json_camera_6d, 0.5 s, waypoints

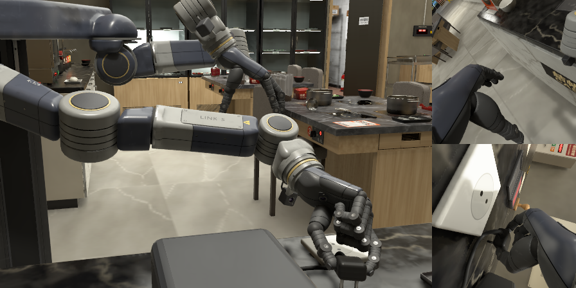R 166 158 591, -22 70 -68, 97 9 -21, 11, tips 15 36 121, 14 81 124, 6 44 67, -9 41 59, -21 40 53. L 70 -62 919, 0 98 20, -100 -1 6, 96, tips 15 12 123, 21 -106 124, 4 -106 125, -13 -107 122, -28 -104 102. Camera 326, 0 -97 -23
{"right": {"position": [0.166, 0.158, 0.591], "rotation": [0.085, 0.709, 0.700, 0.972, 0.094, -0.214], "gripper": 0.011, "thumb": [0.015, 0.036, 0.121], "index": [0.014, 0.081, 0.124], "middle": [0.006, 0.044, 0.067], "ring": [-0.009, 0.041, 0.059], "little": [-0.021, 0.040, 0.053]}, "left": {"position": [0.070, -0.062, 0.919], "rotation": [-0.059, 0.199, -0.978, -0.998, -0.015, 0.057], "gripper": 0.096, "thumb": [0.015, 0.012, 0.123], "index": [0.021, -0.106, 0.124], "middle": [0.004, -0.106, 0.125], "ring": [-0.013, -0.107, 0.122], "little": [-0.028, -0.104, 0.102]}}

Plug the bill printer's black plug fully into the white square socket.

{"right": {"position": [0.164, 0.143, 0.590], "rotation": [0.027, 0.698, 0.716, 0.993, 0.065, -0.101], "gripper": 0.000, "thumb": [0.021, 0.074, 0.097], "index": [0.028, 0.014, 0.085], "middle": [0.006, 0.045, 0.063], "ring": [-0.010, 0.042, 0.057], "little": [-0.021, 0.041, 0.051]}, "left": {"position": [0.070, -0.062, 0.920], "rotation": [-0.059, 0.199, -0.978, -0.998, -0.014, 0.058], "gripper": 0.096, "thumb": [0.015, 0.012, 0.123], "index": [0.021, -0.106, 0.124], "middle": [0.004, -0.106, 0.125], "ring": [-0.013, -0.107, 0.122], "little": [-0.028, -0.104, 0.102]}}
